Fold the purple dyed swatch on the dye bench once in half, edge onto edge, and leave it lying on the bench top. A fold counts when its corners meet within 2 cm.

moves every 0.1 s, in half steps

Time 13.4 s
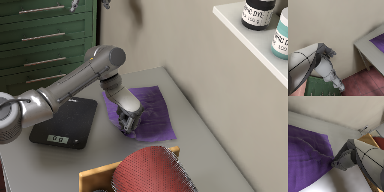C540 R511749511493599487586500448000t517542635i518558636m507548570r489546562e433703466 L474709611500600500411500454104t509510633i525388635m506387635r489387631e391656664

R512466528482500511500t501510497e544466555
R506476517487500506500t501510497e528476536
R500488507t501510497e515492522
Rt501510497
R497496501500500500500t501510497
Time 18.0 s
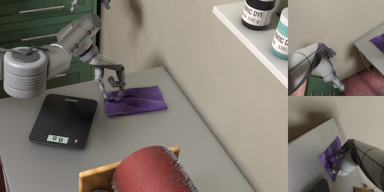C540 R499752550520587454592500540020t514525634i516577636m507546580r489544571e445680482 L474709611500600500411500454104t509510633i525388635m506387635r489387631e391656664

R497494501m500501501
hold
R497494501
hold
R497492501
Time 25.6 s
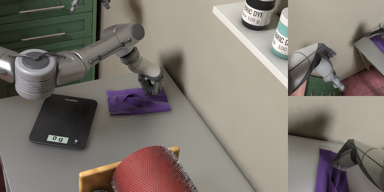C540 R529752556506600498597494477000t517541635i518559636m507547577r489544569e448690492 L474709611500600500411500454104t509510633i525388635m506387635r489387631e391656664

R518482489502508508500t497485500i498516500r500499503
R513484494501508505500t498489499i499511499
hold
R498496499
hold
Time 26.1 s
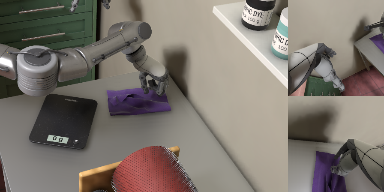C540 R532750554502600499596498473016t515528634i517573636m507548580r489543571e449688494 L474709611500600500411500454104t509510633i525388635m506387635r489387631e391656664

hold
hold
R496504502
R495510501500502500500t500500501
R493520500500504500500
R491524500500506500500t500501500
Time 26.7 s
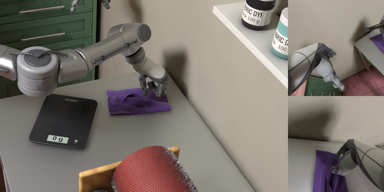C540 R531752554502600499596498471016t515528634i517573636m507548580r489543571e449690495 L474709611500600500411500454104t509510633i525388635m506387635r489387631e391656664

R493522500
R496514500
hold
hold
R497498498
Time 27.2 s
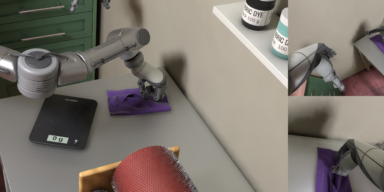C540 R531756554502600499595498470015t515529634i517573636m507548580r489543571e449691495 L474709611500600500411500454104t509510633i525388635m506387635r489387631e391656664

hold
Ri500498500
R497498501t501504500i500495500
Ri500495500
Ri500494500
Rt500503500i500494500
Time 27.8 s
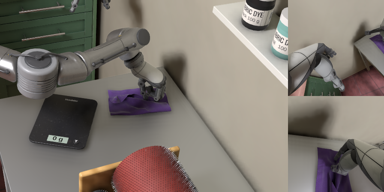C540 R531756554502600499595498470009t516532634i517568636m507548580r489543571e449691495 L474709611500600500411500454104t509510633i525388635m506387635r489387631e391656664

Ri500494500
Rt501503501i501494500
Rt501503501i501494500
Rt501505500i501494500
Rt501506500i501494499
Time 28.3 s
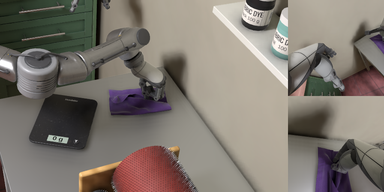C540 R531756554502600499595498470001t516536635i518559636m507548580r489543571e449691495 L474709611500600500411500454104t509510633i525388635m506387635r489387631e391656664

Rt501506499i501493498
Rt501506500
Rt501506500
Rt500501499
Rt500501499
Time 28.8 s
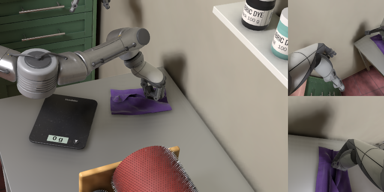C540 R531756554502600499595498470000t517540635i518555635m507548580r489543571e449691495 L474709611500600500411500454104t509510633i525388635m506387635r489387631e391656664

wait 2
Rt501505499i500499500
Rt501509497i501494498m500500497r500500497
Rt501510497
Rt501509497m500500497r500500497
Rt501509498m500500497r500500497
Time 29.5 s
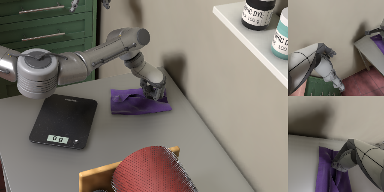C540 R531756554502600499595498470000t517540635i518555635m507548577r489543568e449691495 L474709611500600500411500454104t509510633i525388635m506387635r489387631e391656664

Rt501509498m500500497r500500497
Rm500500497r500500497
Rt501509497i501492497m500500497r500501497
R497498501t501509497m500500497
R496492502t501509497m500500497r500501498
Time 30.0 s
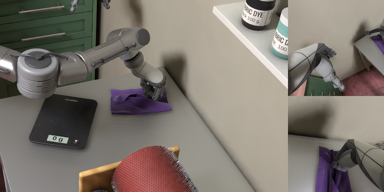C540 R531756554502600499595498470000t517541635i518555635m507548571r489544563e449691495 L474709611500600500411500454104t509510633i525388635m506387635r489387631e391656664

R495484504t501509497r500501499
R495480509t501509497
R495482513t501509497
R496488511t501509498
Rt501509498
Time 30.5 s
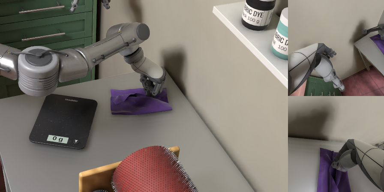C540 R530753556502600499595498470000t517541635i518555635m507548570r489545562e450690496 L474709611500600500411500454104t509510633i525388635m506387635r489387631e391656664

Rt501509497
Rt501509497
Rt501508497
R496496502t501509497
R495496509t501509497
R495496518t501509498
R494494522t501509498
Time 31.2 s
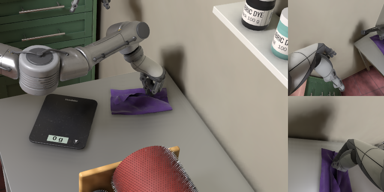C540 R530753558502600499595498470000t517541635i518555635m507548570r489545562e450690497 L474709611500600500411500454104t509510633i525388635m506387635r489387631e391656664

R494494522t501509497
R495496513t501509497
Rt501508497
Rt501509497
Rt501509497
R496496502t501509498
R497496510500494500500t501509498
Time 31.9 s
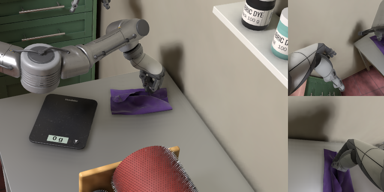C540 R530752560502600499595498470000t517541635i518555635m507548570r489545562e450690499 L474709611500600500411500454104t509510633i525388635m506387635r489387631e391656664

R499496518500486500500t501509497
R501498526500478500500t501508497
R503498534501472498500t501508497
R508500534501470498500t501509497
R513504533501470498500t501509498
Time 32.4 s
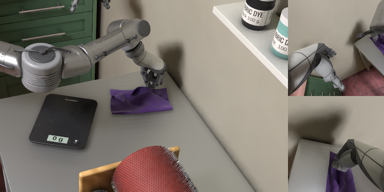C540 R531753567502600499599498489000t517541635i518555635m507548570r489545562e451691501 L474709611500600500411500454104t509510633i525388635m506387635r489387631e391656664

R512508523500478500500t501509498
R509508512500486500500t501509497
R502504504t501508497
R497500501503498499500t501508497
Rt501509497
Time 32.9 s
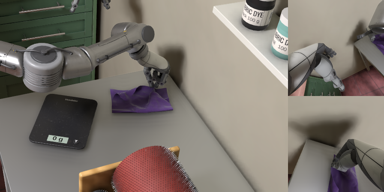C540 R534755570502600500600498500000t517541635i518555635m507548570r489545562e451692503 L474709611500600500411500454104t509510633i525388635m506387635r489387631e391656664

Rt501509498
Rt501509498
R497496501t501509497
R494492494500508500500t501508497
R487486486500516500500t501508497
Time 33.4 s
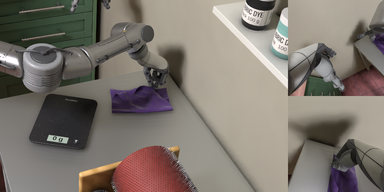C540 R533754569502600500600498497000t517541635i518555635m507548570r489545562e451692502 L474709611500600500411500454104t509510633i525388635m506387635r489387631e391656664

R482484478498524499500t501509497
R479486472498528499500t501509498
R479492468500530500500t501509498
R481498464500530500500t501509497
R483500469499526502500t501508497
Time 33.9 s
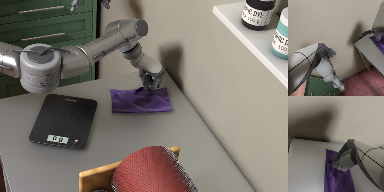C540 R529753561503600500596497472000t517541635i518556636m507548570r489545562e450690499 L474709611500600500411500454104t509510633i525388635m506387635r489387631e391656664

R488500477499520502500t501508497
R493498489t501509497
R495498497t501509498
R496498500498500499500t501509498
Rt501509497
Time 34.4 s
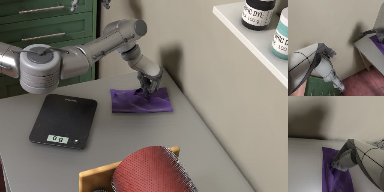C540 R528753559502600499594498466000t517541635i518556636m507548570r489545562e450689498 L474709611500600500411500454104t509510633i525388635m506387635r489387631e391656664

R497496501t501508497
Rt501508497
Rt501509497
Rt501509498
R496496502t501509498
hold
Rt501509497
Rt501508497
Rt501508497
R496500500t501509497
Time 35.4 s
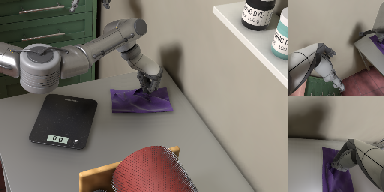C540 R528753559502600499594498466000t517541635i518555635m507548570r489545562e450689498 L474709611500600500411500454104t509510633i525388635m506387635r489387631e391656664

R489502499t501509498
R485504498t501509498
R485506498t501509497e498514499
R487504499t501508497
R491502500t501508497
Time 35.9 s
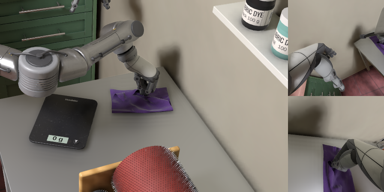C540 R525754559502600499594497466000t517541635i518555635m507548570r489545562e450691496 L474709611500600500411500454104t509510633i525388635m506387635r489387631e391656664

Rt501509497
Rt501509498
Rt501509498
Rt501507498i501494498
Rt500500499i500502500m500500504r500499504
Rt499492499i499511500m500500507r500499506
Rt498490500i498515500m500500507r500499506
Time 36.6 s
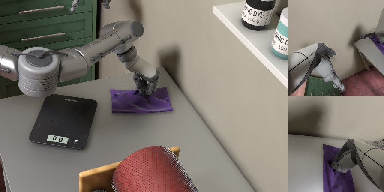C540 R525755559502600499594498466001t516537634i517562635m507547576r490544567e449691496 L474709611500600500411500454104t509510633i525388635m506387635r489387631e391656664

Rt498491500m500500506r500499505
hold
hold
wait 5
R497492501
R497484501
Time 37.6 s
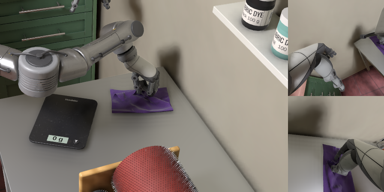C540 R525754559502600499594498466012t515531634i516571636m507548580r490543571e449691496 L474709611500600500411500454104t509510633i525388635m506387635r489387631e391656664

R500476500500498500500
R504472500500494500500
R511474497500486500500
R519480495500476500500
R522488494500474500500
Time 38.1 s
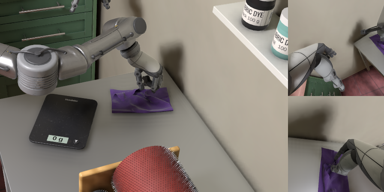C540 R528749558502600499597498475012t515531634i516571636m507548580r490543571e449688494 L474709611500600500411500454104t509510633i525388635m506387635r489387631e391656664

R519494495501478498500
R511496497501486498500
hold
hold
R497496501
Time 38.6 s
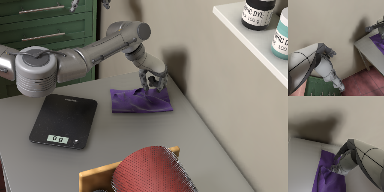C540 R531748557503600500599497486012t515531634i516571636m507548580r490543571e449688493 L474709611500600500411500454104t509510633i525388635m506387635r489387631e391656664

hold
R499500502500504500500
R500508507500512500500
R503516511500520500500
R505522515500524500500
R504524509500522500500
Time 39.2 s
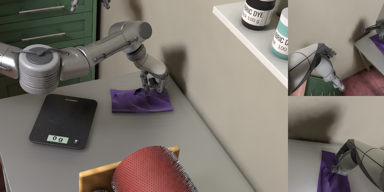C540 R533752559502600500597498474012t515531634i516571636m507548580r490543571e450690498 L474709611500600500411500454104t509510633i525388635m506387635r489387631e391656664

R496520502
R490514494
R489508491
R490504494
hold
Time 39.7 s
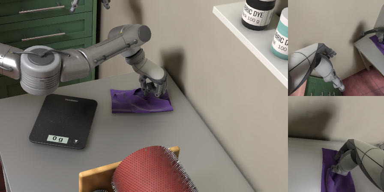C540 R532756558502600500595498469012t515531634i516571636m507548580r490543571e450691499 L474709611500600500411500454104t509510633i525388635m506387635r489387631e391656664

hold
hold
hold
Rt500503500i500496500
Rt501504500i501495500
Rt501504500i501494500
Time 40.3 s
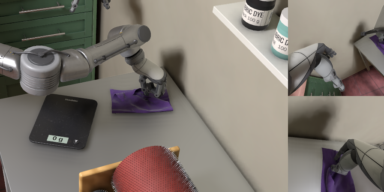C540 R531756558502600500595498469008t516533634i517568636m507547580r490543571e450692499 L474709611500600500411500454104t509510633i525388635m506387635r489387631e391656664

Rt501504500i501494500
Ri500494500
Rt500503501i500494500
Rt501503501i501494500
Rt501504500i501494499
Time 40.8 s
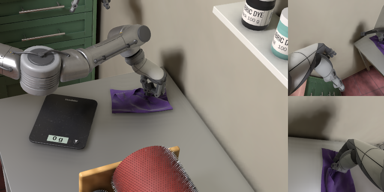C540 R531756558502600500595498470000t516538635i517559636m507547580r490543571e450691499 L474709611500600500411500454104t509510633i525388635m506387635r489387631e391656664

Rt501506500i501493499
Rt501506500
Rt501506500
Rt502508499i501495499
Rt501506498i500498499
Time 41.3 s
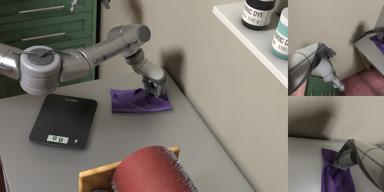C540 R531756558502600500595498469000t517542636i518558636m507547580r490543571e450691499 L474709611500600500411500454104t509510633i525388635m506387635r489387631e391656664

Rt501510497i501493498m500500499r500500499
Rt502512496i502490497m500500496r500500497
Rt502512497
Rt501512497i501490497m500500497r500500497
Rm500500497r500500497
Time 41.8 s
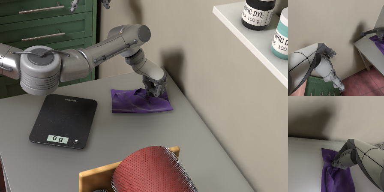C540 R531756558502600500595498470000t517543636i518557636m507548576r490543567e450691499 L474709611500600500411500454104t509510633i525388635m506387635r489387631e391656664

Rt501512496m500500497r500500497
Rt502512496m500500497r500500497
Rt502512496m500500497r500501497
Rm500500497
Rr500501499
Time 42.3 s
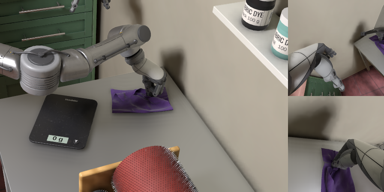C540 R531756558502600500595498469000t517543636i518557636m507548571r490544563e450691499 L474709611500600500411500454104t509510633i525388635m506387635r489387631e391656664

R497490501r499502499
R497482501
R498476503
R499476506t502512497
R499484506
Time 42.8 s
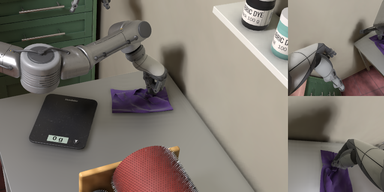C540 R532752559502600500595498469000t517543636i518557636m507548570r489546562e450690499 L474709611500600500411500454104t509510633i525388635m506387635r489387631e391656664

Rt502512496
Rt502512496i502489497
R497496501t502512496
R499496502t502512496
R504494509502504497500t501512496
R510494515506510494500
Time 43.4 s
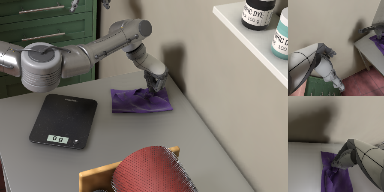C540 R533751560503600501595497468000t517543636i518556636m507548570r489546562e451690500 L474709611500600500411500454104t509510633i525388635m506387635r489387631e391656664

R512494519508512493500
R512494519507512495500
R507496511505508496500
hold
hold
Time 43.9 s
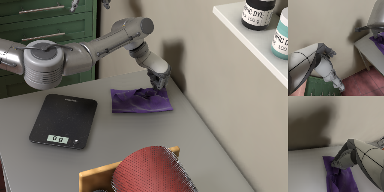C540 R536751563507600505592496461000t517542636i518556636m507548570r489546562e451690504 L474709611500600500411500454104t509510633i525388635m506387635r489387631e391656664

R497496501
hold
R503498506501502498500
R507498511504506498500
R515500518506510494500
R522502522508514493500
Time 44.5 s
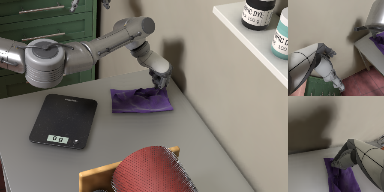C540 R538751565509599507590495457000t517542636i518556636m507548570r489546562e452691506 L474709611500600500411500454104t509510633i525388635m506387635r489387631e391656664

R521506524506510494500
R516508521
R506510513501502498500
R501510505
hold
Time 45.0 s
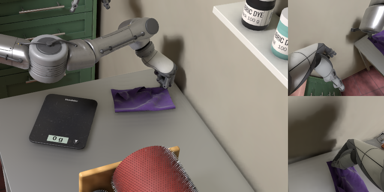C540 R542754569511599509588494453000t517542636i518556636m507548570r489546562e453693513 L474709611500600500411500454104t509510633i525388635m506387635r489387631e391656664

hold
hold
Rt501512496i501491497
Rt501507498i500496499m500500502r500499502
Rt499496498i499507500m500500506r501498506
Rt498489498i498515500m500499508r501497507
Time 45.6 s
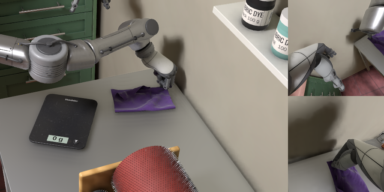C540 R542755569511599509588494453000t517541635i517559636m507547574r489544566e453693513 L474709611500600500411500454104t509510633i525388635m506387635r489387631e391656664

Rt498488499i498515499m499500507r500499507
Ri499509500m500500502
Rm500500502
hold
hold
Ri500499500
Rt500501500
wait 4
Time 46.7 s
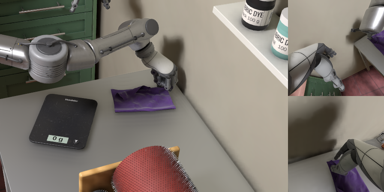C540 R542755569511599509588494453011t515531634i516570636m507547580r489544571e453693513 L474709611500600500411500454104t509510633i525388635m506387635r489387631e391656664

R496486500
R494472499500498500500
R482458495498494499500
R469456489497486501500
R454466483495476501500e492492442
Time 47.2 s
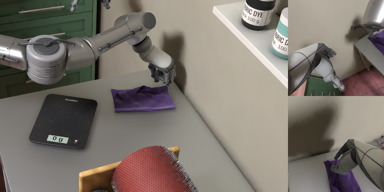C540 R538747568511599508591493459011t515531634i516570636m507547580r489544571e452689508 L474709611500600500411500454104t509510633i525388635m506387635r489387631e391656664

R441478478493468505500e488498433
R433486476492464507500
R433488476493462505500
R431494476493462505500
R431498476493464505500
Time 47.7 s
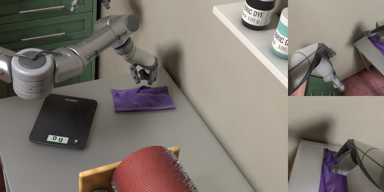C540 R522745561506600504599495490011t515531634i516570636m507547580r489544571e448687489 L474709611500600500411500454104t509510633i525388635m506387635r489387631e391656664

R433506473493468505500
R437514473494474506500
R450516478495480504500
R464512486496486502500
R481506494499492502500
